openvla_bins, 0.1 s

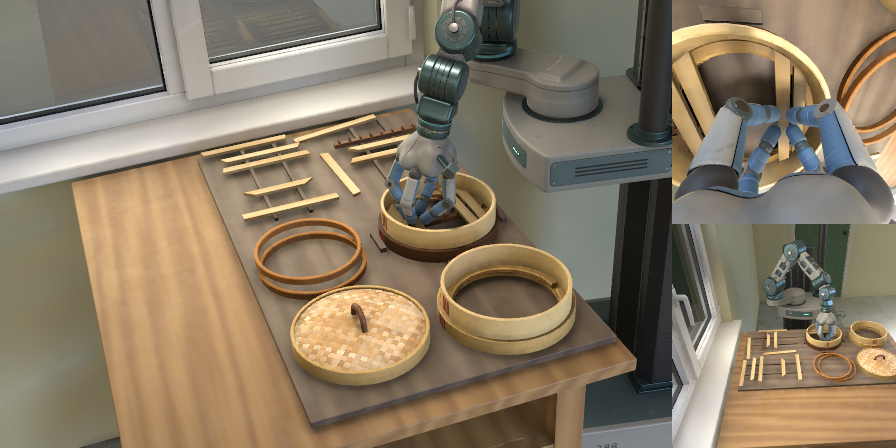R 144 -21 1828, -15 87 48, -88 -33 34, 18, tips 0 -20 156, 17 0 155, 0 17 155, -19 0 156. Base. Camera 1045, -8 -84 -54

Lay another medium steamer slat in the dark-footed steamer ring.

128 128 128 128 128 128 6 128 128 128 128 128 128 128 128 128 128 128 128 128 128 128
